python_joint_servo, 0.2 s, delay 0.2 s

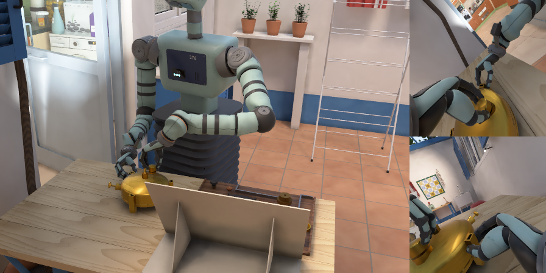R joints 3 2 -24 96 15 -23 74, 470 -5 54, 37 86 -36, 92 -40 0, 14, tips 13 25 104, 17 51 105, 4 52 105. L joints 52 48 -57 105 85 -62 9, 452 78 109, 0 0 -100, -38 93 0, 21, tips 12 -22 104, 20 -56 105, 5 -55 105. Torso joints 269. Base. Camera 1545 878 805, -81 -44 -39, -48 87 3
right.servo_j([0.051, 0.042, -0.414, 1.682, 0.266, -0.399, 1.288])
right.gripper.move(0.014)
right.move_thumb(0.013, 0.025, 0.104)
right.move_index(0.017, 0.051, 0.105)
right.move_middle(0.004, 0.052, 0.105)
left.servo_j([0.900, 0.837, -0.988, 1.839, 1.487, -1.080, 0.157])
left.gripper.move(0.021)
left.move_thumb(0.012, -0.022, 0.104)
left.move_index(0.020, -0.056, 0.105)
left.move_middle(0.005, -0.055, 0.105)
torso.move(0.269)
base.move(0.000, 0.000, 0.000)

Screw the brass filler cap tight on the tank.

right.servo_j([0.052, 0.042, -0.415, 1.680, 0.266, -0.398, 1.288])
right.gripper.move(0.000)
right.move_thumb(0.016, 0.046, 0.096)
right.move_index(0.017, 0.038, 0.100)
right.move_middle(0.004, 0.044, 0.102)
left.servo_j([1.051, 0.694, -1.020, 1.456, 2.210, -1.506, -0.806])
left.gripper.move(0.005)
left.move_thumb(0.014, -0.038, 0.099)
left.move_index(0.019, -0.047, 0.103)
left.move_middle(0.005, -0.047, 0.102)
